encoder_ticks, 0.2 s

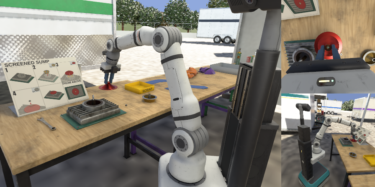R joints 45 18 86 1 59 -4, 486 -414 154, 22 -19 -96, -66 -75 0, 24. Torso joints 302. Base. Camera 213 685 461, 7 -94 -32, -100 -8 3
2556,2253,3028,2064,2716,2003,24,302,0,0,2048

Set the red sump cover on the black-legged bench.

2601,2296,3004,2054,2692,2019,0,302,0,0,2048
